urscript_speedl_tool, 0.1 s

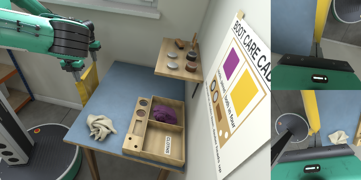R -282 570 705, 14 99 -4, 96 -15 -23, 1. L -231 568 926, 15 99 -3, -96 15 22, 2. Base. Camera 731, 5 66 75, 100 -7 0

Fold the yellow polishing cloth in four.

speedl(in_tool([0.002, 0.000, 0.097, 0.16, -0.06, -0.01]), a=5) # right
rq_move(255) # right
speedl(in_tool([0.008, -0.005, 0.099, -0.18, -0.02, 0.00]), a=5) # left
rq_move(255) # left
set_base([0.000, 0.000, 0.00])
